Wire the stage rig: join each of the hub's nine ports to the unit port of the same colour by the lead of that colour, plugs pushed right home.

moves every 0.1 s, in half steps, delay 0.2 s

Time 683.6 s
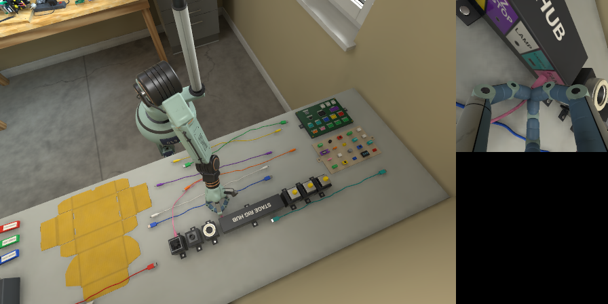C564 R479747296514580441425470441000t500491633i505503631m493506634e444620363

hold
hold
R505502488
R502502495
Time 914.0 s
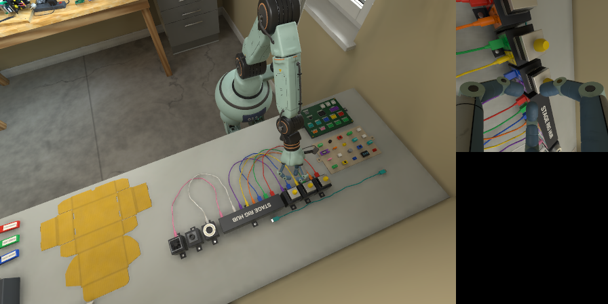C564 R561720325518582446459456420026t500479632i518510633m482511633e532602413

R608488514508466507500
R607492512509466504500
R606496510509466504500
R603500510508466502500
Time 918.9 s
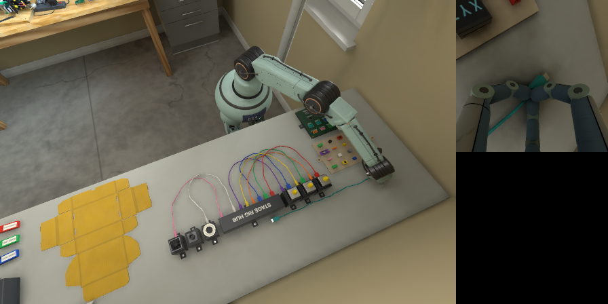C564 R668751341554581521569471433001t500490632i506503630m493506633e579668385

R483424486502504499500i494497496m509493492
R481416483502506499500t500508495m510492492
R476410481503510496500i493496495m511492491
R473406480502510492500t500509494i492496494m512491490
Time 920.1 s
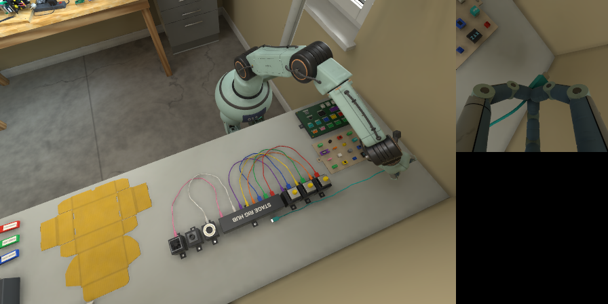C564 R648693327570571507543465417000t500491633i506503630m493506633e556627392

R440418474500520488500
R439422472501520490500
R436424471500518491500
R434424470500518491500
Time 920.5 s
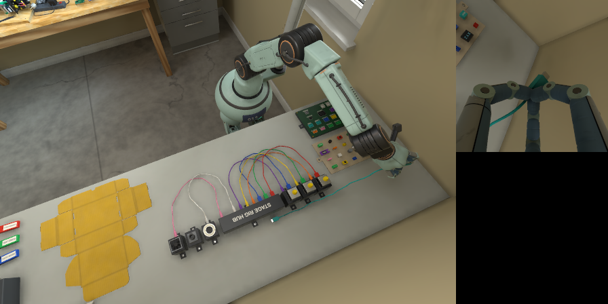C564 R637676322576565498530463412000t500491633i506503630m493507633e548618396

R431428470499520489500
R428434469497522490500
R424438469498522492500
R424440469498520492500
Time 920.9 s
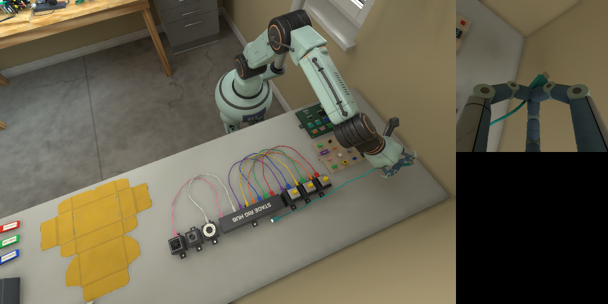C564 R622660315579559486513460409000t500491633i506503630m493507633e539611402

R420444466497522490500
R417446466497524490500
R415452465497522490500
R415456465496522493500
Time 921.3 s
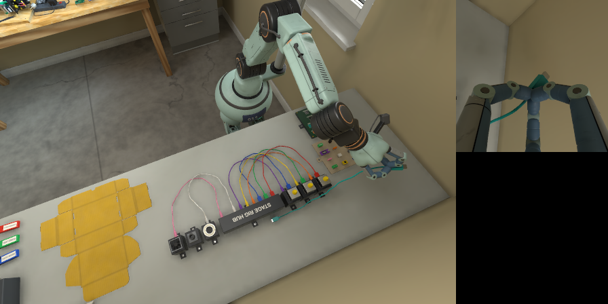C564 R602645306580552470493458409000t500491633i506503630m493507633e530604409

R414456463496524493500
R412458464496524493500t500512491i488493490m516488485
R412458464493522492500
R412458464493522492500
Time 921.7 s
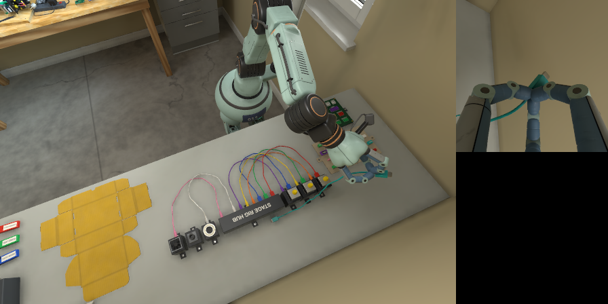C564 R585637299577547457477457413000t500491633i506503630m493507633e526602411

R415456465494522494500
R415452467494522494500
R421444468494522494500
R426436470494522494500t500513490i486493489m517487483
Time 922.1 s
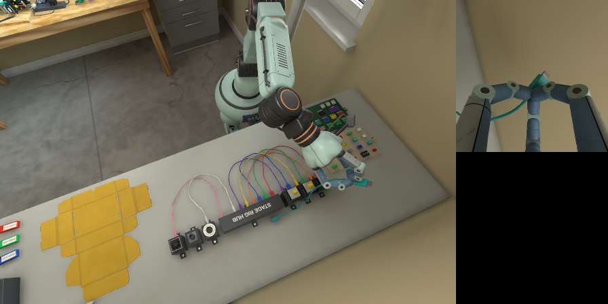C564 R566627291571541443461455419000t500491633i506503630m493507634e522601413

R437430473495520496500
R447426479496518497500t500513491i487493490m516488484
R459428484496516497500
R468432488496516497500
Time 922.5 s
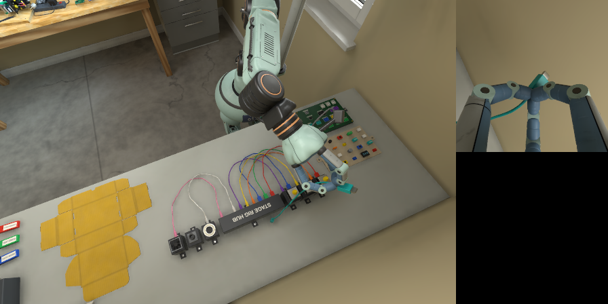C564 R550612284563537432448454428000t500491633i506503630m493506634e518601413

R478442489497512499500t500514490i486492489m517487483
R482450492497510499500t500515488i484491486m519486480
R485460493499508498500i485491487m519486481
R488468495500506500500t500513490i487493489m517487484
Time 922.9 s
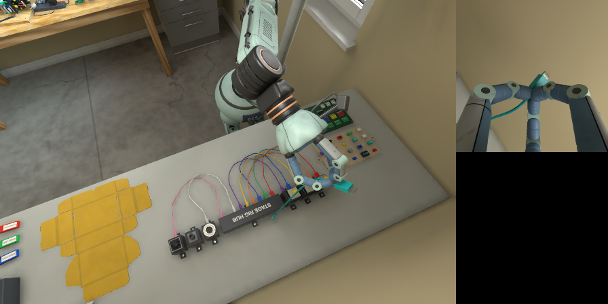C564 R544599281556535425441454434000t500491633i506503630m493507634e517602411

R494482497
hold
hold
hold
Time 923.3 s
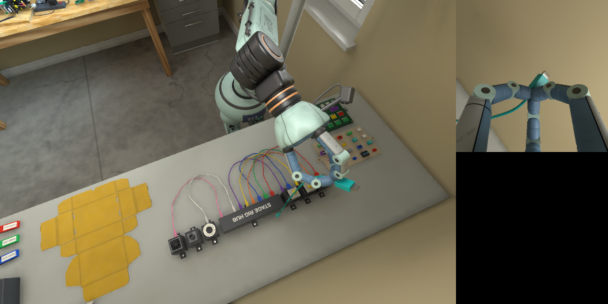C564 R542593280554535423438454436000t500491633i506503631m494507634e516603409

hold
hold
hold
hold
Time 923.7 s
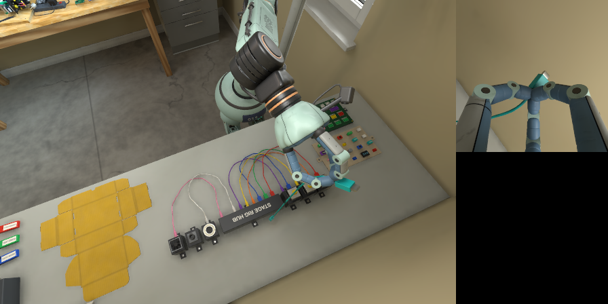C564 R542593280554535423438454436000t500491633i506503631m494507634e516603409

hold
hold
Rm517487483
hold
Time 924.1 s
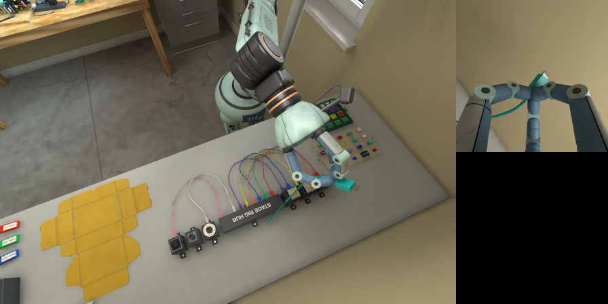C564 R542593280554535423438454436000t500491633i506503631m494507634e516603409

hold
hold
hold
hold
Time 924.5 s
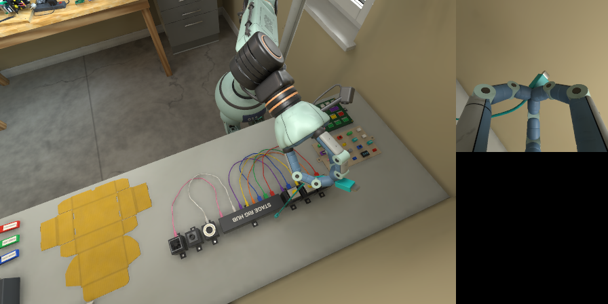C564 R542593280554535423438454436000t500491633i506503631m494507634e516603409

hold
hold
hold
hold
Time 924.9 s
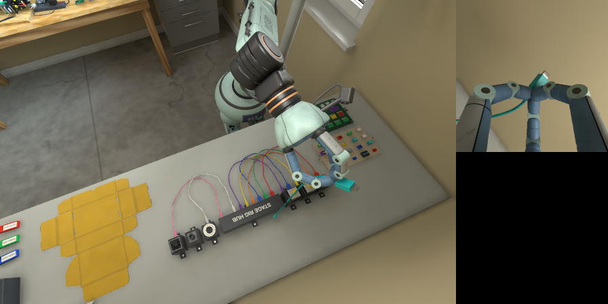C564 R542593280554535423438454436000t500491633i506503631m494507634e516603409

hold
hold
hold
hold
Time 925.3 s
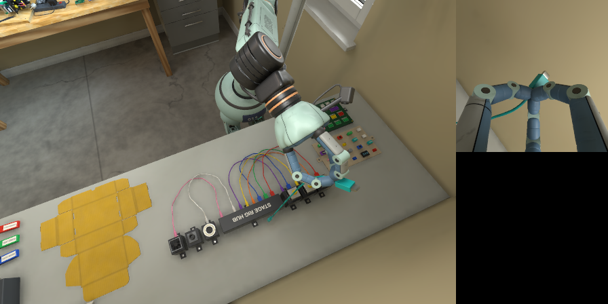C564 R542593280554535423438454436000t500491633i506503631m494507634e516603409

hold
hold
hold
hold
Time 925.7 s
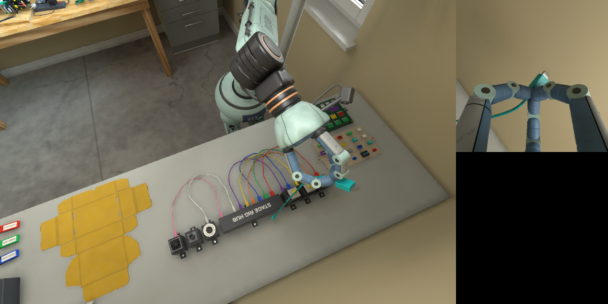C564 R542593280554535423438454436000t500491633i506503631m494507634e516603409

hold
hold
hold
hold
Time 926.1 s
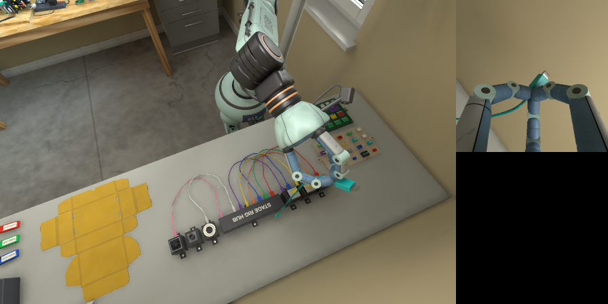C564 R542593280554535423438454436000t500491633i506503631m494507634e516603409

hold
hold
hold
hold
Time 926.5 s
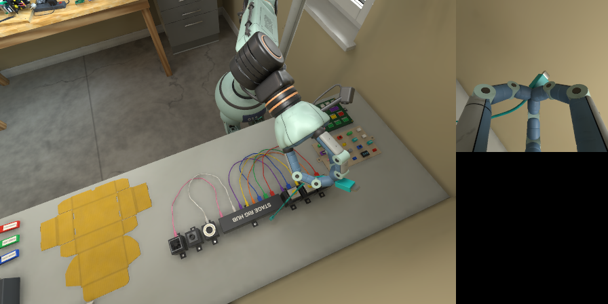C564 R542593280554535423438454436000t500491633i506503631m494507634e516603409

hold
hold
hold
hold
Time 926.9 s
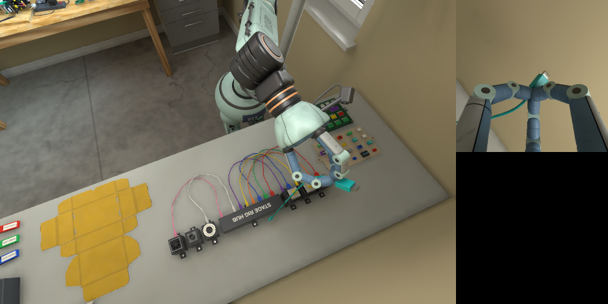C564 R542593280554535423438454436000t500491633i506503631m494507634e516603409

hold
hold
hold
hold
